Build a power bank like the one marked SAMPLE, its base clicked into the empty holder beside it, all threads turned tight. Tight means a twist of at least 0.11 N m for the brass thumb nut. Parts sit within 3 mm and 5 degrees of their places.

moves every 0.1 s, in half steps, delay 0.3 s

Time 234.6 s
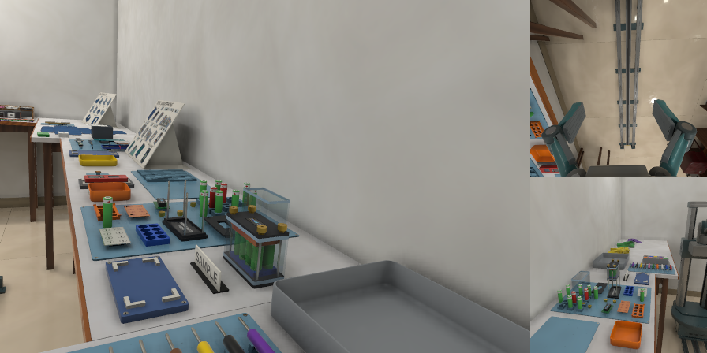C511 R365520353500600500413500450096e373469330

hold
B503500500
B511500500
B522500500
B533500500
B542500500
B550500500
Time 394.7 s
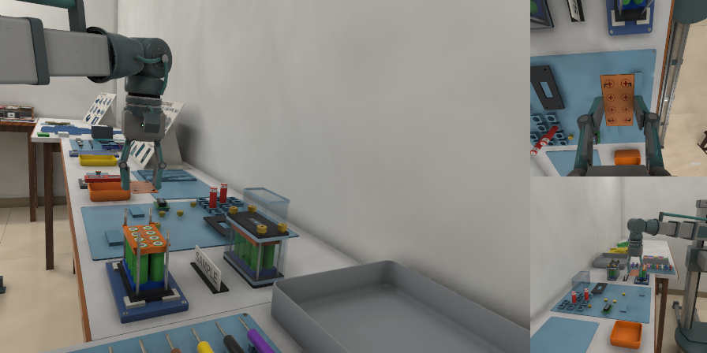C511 R447540419499600501412500452045e436486397

R542454392
R541482395
R539514398
R531558420
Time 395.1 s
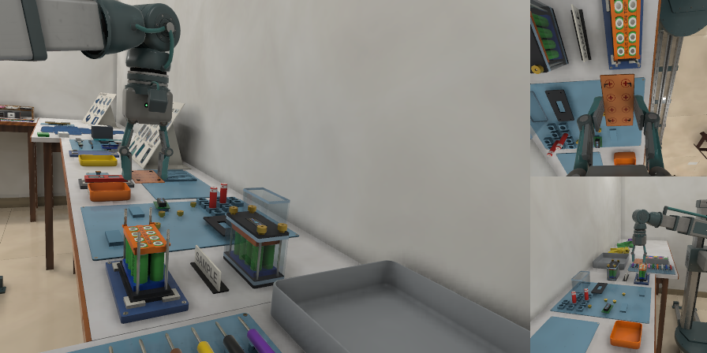C511 R455531400499600501412500452045e441479379

R521586447
R511590472
R505576488
R503546496
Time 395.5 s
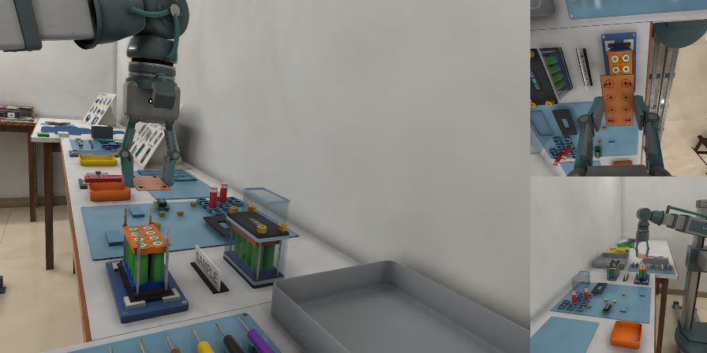C511 R462532382499600500412500452045e446480364

hold
hold
hold
hold
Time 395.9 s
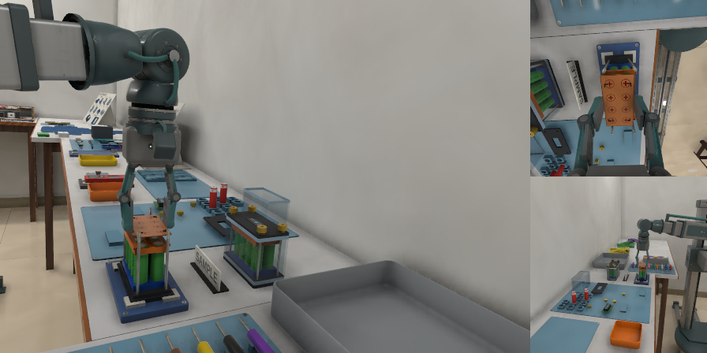C511 R463546379500600500412500452045e447491361

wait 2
R499502498
hold
R496504496500498500500
R494504496500496500500
R495504498
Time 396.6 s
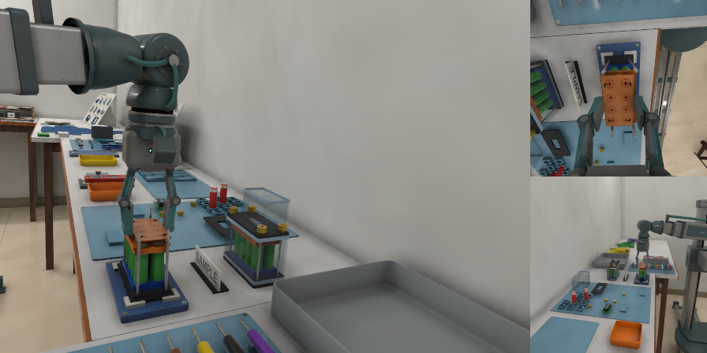C511 R463546379500600500412500452045e447492361

R497506499
R500508500
R500508500
hold
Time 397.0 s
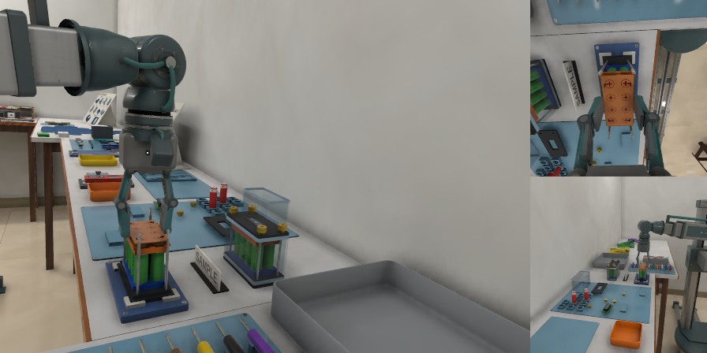C511 R462547378500600500413500451045e446492360

hold
R500502500500500500510
hold
hold
hold
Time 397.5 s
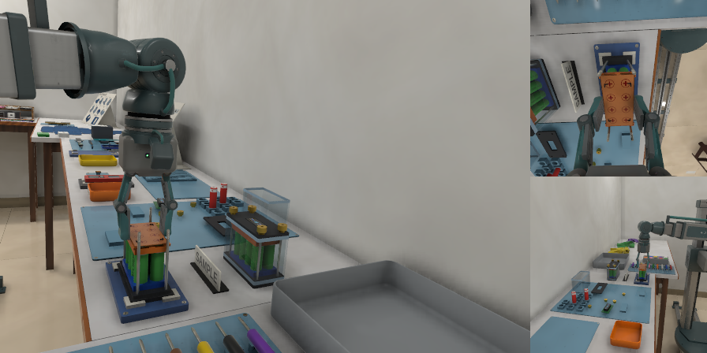C511 R462548378500600500413500451045e446493360

hold
hold
R500494500
R500484500
R500480500
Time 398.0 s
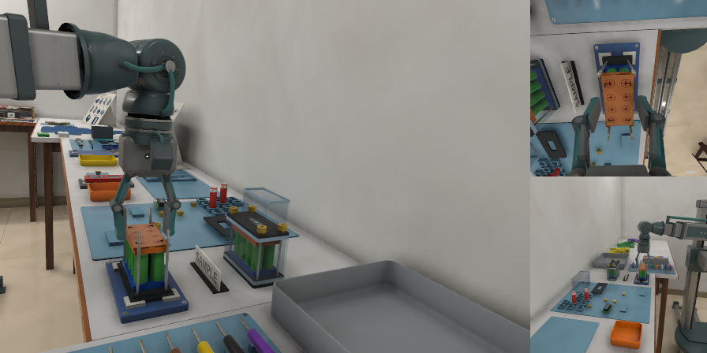C511 R462548378500600500413500451055e446493360

R500484500
hold
hold
hold
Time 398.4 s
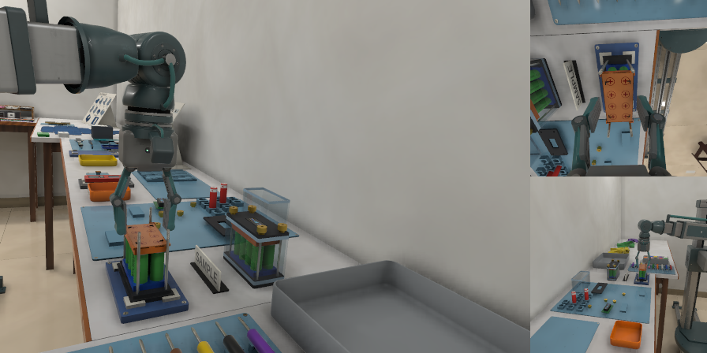C511 R462546378500600500413500451055e446492360

R498472510500500500477
R494446523
R487442560
R481462592500502500500
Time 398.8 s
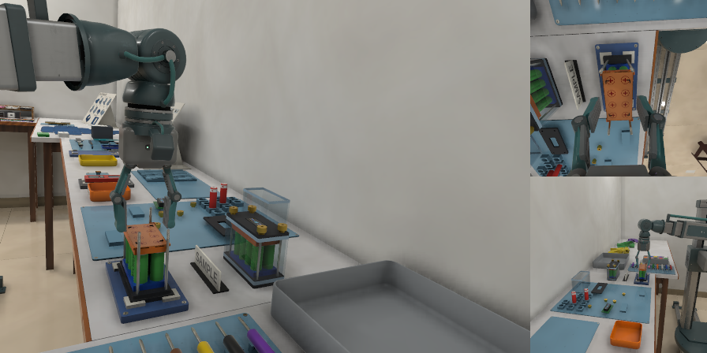C511 R462545378500600500413500451055e446491360

R476492617
R473514625500504500500
R474526627
R474532627
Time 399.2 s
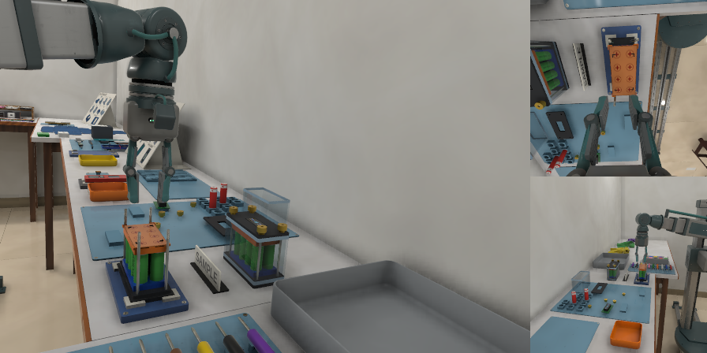C511 R460536390500600500413500451032e445484368

R474534627501504502500
R474534627
R474534627503504501500
R471534626502504499500
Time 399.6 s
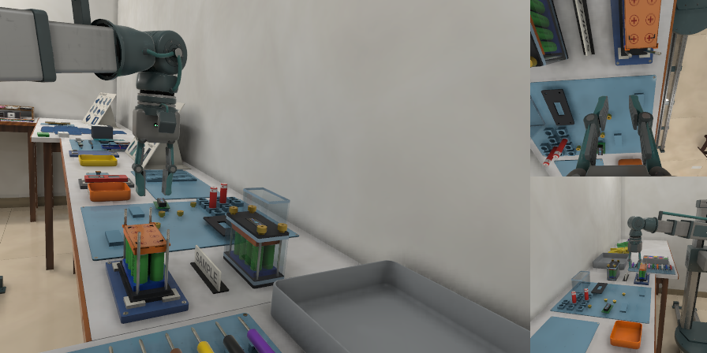C511 R455541412500600499412500453032e443486389

R471534626502504499500
R473534625500504500500
R474534627
R474536627500504500500
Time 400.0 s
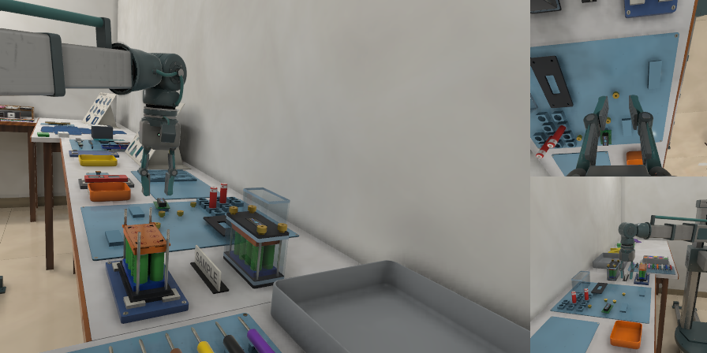C511 R450547434500600500411500455032e440491410

R473534625
R475532620
R479528602503502501500
R482522580
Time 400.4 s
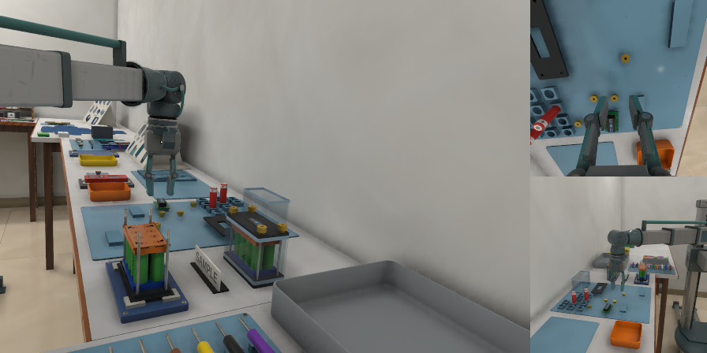C511 R446553457500600499410500457032e437496431

R490512547
R495504522
hold
hold
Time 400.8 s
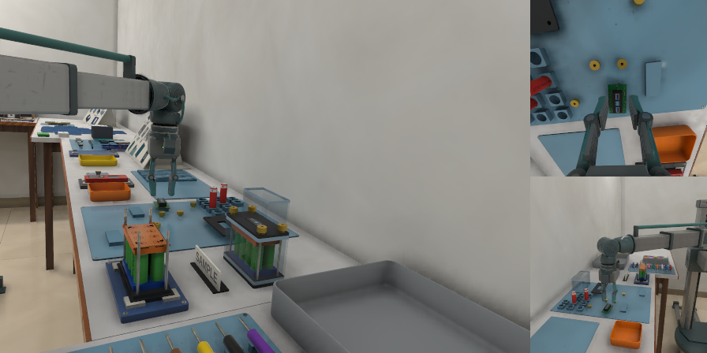C511 R442558474500600500409500458032e434501450

hold
R499512503500504500500
R496524506
R496530506500504500500
R497528504
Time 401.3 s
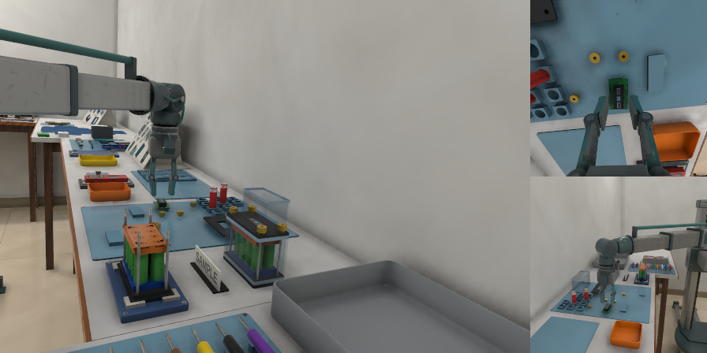C511 R442558476500600500409500458032e434501452

R500522500
R500514500
R500508500
hold
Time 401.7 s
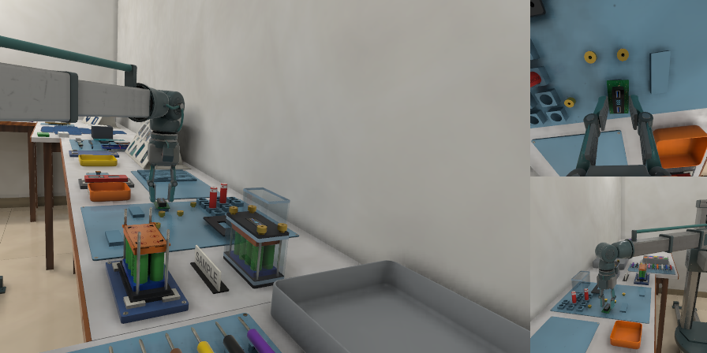C511 R441563477500600500408500460032e433505453

hold
hold
R500500500500500500481
hold
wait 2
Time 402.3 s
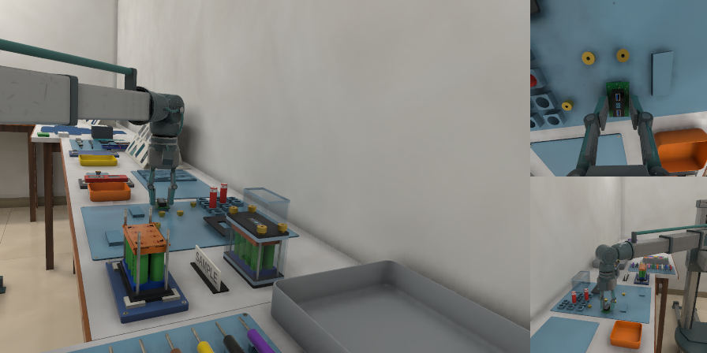C511 R441565477500600500408500460032e433507453

hold
hold
R503488492
R505468475500500500494
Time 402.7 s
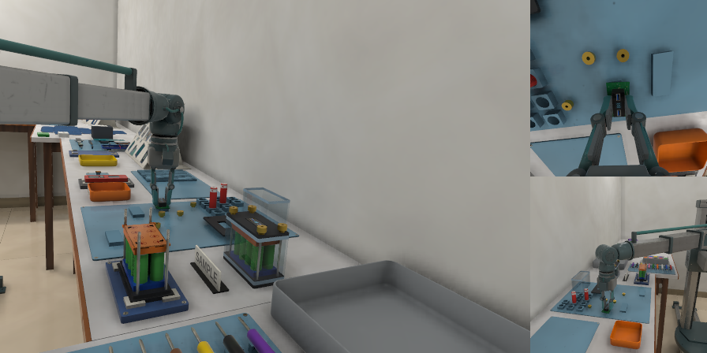C511 R441565477500600500408500460017e433507453

R512454447
R517450418
R522454395500498500500
R524460387
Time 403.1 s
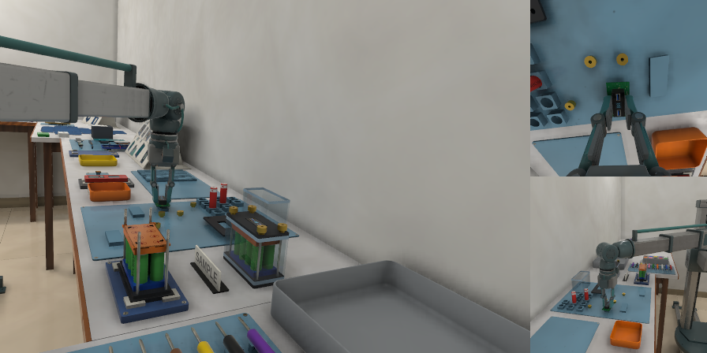C511 R442561474500600500408500460017e434505452

R524462383500496500500
R524466383
R526464382497496499500
R524464383
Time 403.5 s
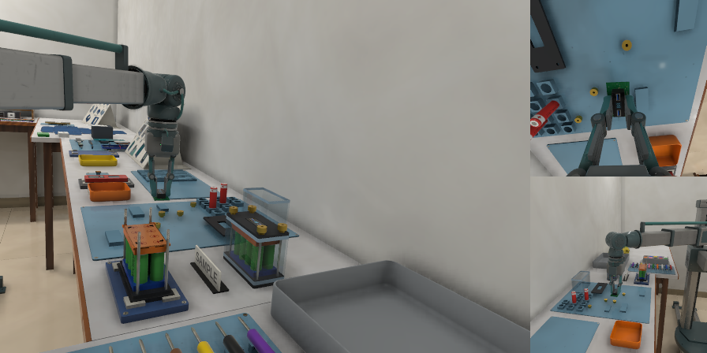C511 R446553457500600501409500459017e436498435

R524464383498496501500
R524466383500496500500
R524466383
R524466383500498500500
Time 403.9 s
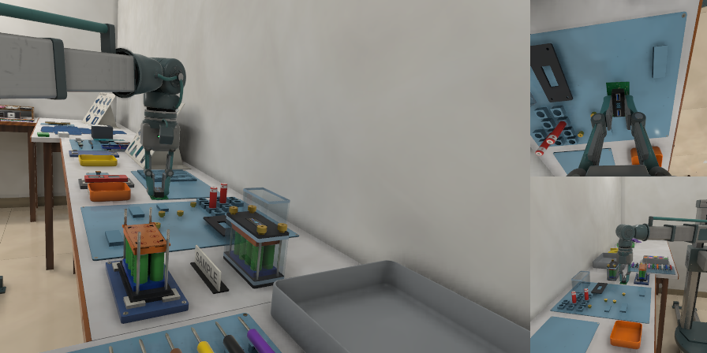C511 R450547436500600500409500458017e439493416

R524466383500496500500
R524464383
R525468380
R525470380497498499500
